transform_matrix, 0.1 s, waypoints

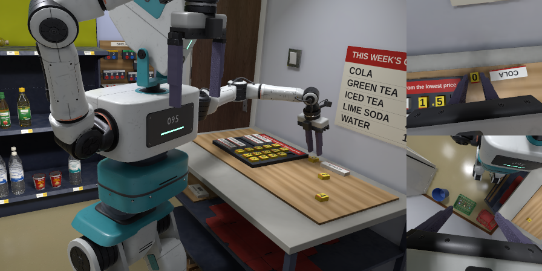R 340 -153 424, 0 0 -100, 0 100 0, 128. L 341 729 57, 11 28 -95, 93 -36 0, 37. Base. Camera 784 -757 584, -54 78 -31, 81 58 5
right matrix: -1.000 -0.001 0.000 0.340 -0.001 1.000 0.001 -0.153 0.000 0.001 -1.000 0.424; gripper: 0.128
left matrix: 0.339 0.934 0.109 0.341 0.891 -0.356 0.282 0.729 0.302 0.002 -0.953 0.057; gripper: 0.037
base: 0.000 0.000 0.000

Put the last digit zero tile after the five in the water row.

left matrix: 0.341 0.933 0.111 0.341 0.890 -0.359 0.281 0.729 0.302 0.004 -0.953 0.048
